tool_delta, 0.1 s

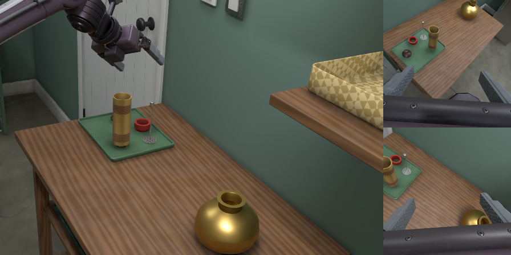R -89 423 1087, 52 69 51, 85 -37 -37, 109. L -503 369 1421, 66 68 -31, -31 -13 -94, 110. Base. Camera 837, 5 48 88, 100 -10 0

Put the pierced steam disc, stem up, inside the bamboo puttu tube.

R520476544501492509464 L500500500 B500500500
